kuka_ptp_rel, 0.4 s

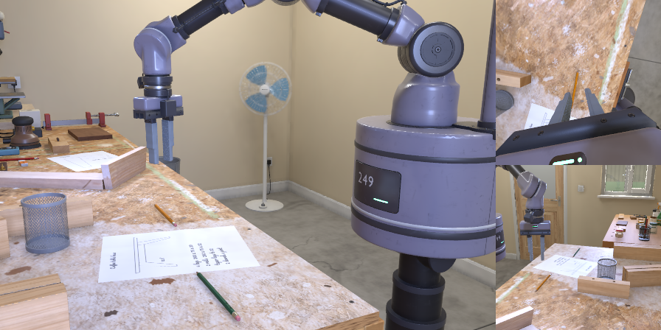R joints 30 59 62 -19 70 18, 552 -297 134, -1 0 -100, -92 -39 1, 32. Torso joints 261. Camera 863 793 368, -43 -87 -22, -90 44 0

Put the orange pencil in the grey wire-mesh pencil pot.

PTP_REL {A1 0.84, A2 9.15, A3 -6.37, A4 1.32, A5 -3.21, A6 16.24}
